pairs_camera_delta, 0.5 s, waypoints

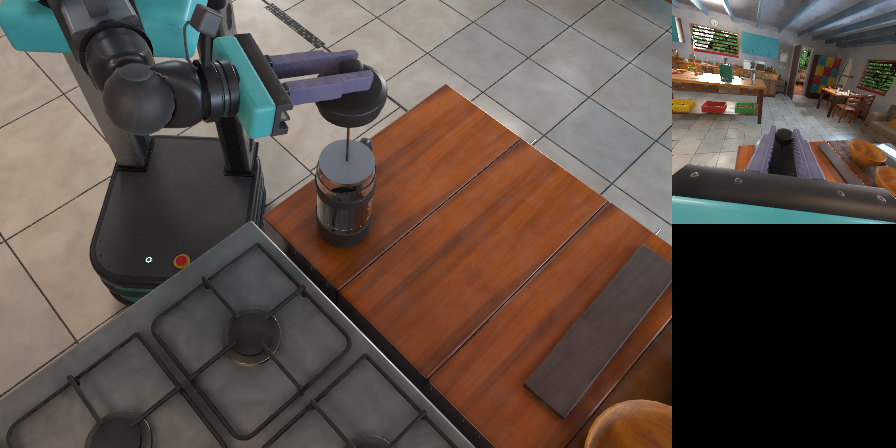R 23 -195 723, 87 -24 43, 44 76 -47, 30. Camera 849, 2 -52 -85

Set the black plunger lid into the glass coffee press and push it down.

position x=-1 y=+54 z=+89 rotation rx=+0.0 ry=+0.0 rz=+0.0 grip=-7
